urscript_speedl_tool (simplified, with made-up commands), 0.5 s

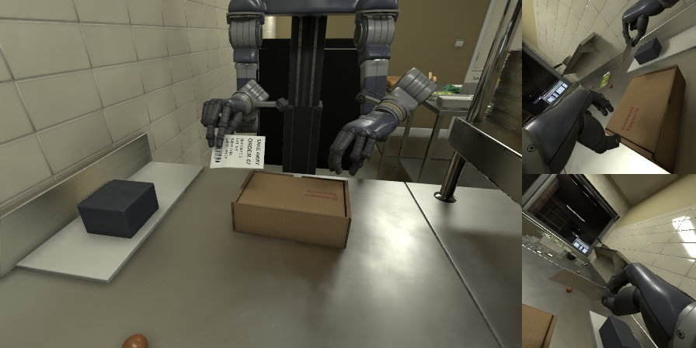R -96 209 547, -28 67 -68, -25 -74 -62, 0, tips 15 40 124, 24 51 125, 6 51 125, -10 43 56, -22 42 50. L 182 260 523, -29 93 -24, 79 37 49, 44, tips 15 -17 124, 24 -76 125, 6 -76 125, -9 -41 66, -21 -39 59. Base. Camera 404, 0 46 89, 100 0 0

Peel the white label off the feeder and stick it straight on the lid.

right: speedl(in_tool([0.145, -0.072, 0.000, -0.36, -0.01, 0.02]), a=5)
right: rq_move(255)
right: set_thumb([-0.002, -0.009, 0.004])
right: set_index([0.002, 0.005, 0.002])
right: set_middle([-0.001, 0.002, 0.000])
right: set_ring([0.000, 0.000, 0.000])
right: set_little([0.000, 0.000, 0.000])
left: speedl(in_tool([0.019, -0.053, 0.027, -0.42, 0.18, 0.32]), a=5)
left: rq_move(176)
left: set_thumb([0.000, -0.008, 0.000])
left: set_index([0.000, 0.016, 0.000])
left: set_middle([0.000, 0.016, 0.000])
left: set_ring([0.000, 0.000, 0.000])
left: set_little([0.000, 0.000, 0.000])
set_base([0.000, 0.000, 0.000])
